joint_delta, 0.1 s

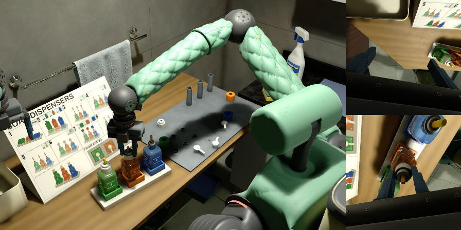R joints 122 6 -100 108 -61 76 -38, 532 228 972, -1 0 -100, -73 -68 1, 33. L joints 137 76 -106 105 -71 115 -148, 598 557 1137, 0 0 -100, 0 -100 0, 110. Torso joints 460. Camera -268 643 1776, 64 -48 -59, -61 -80 -1

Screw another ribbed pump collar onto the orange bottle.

R538491463500531464749494 L500500500499500500500500
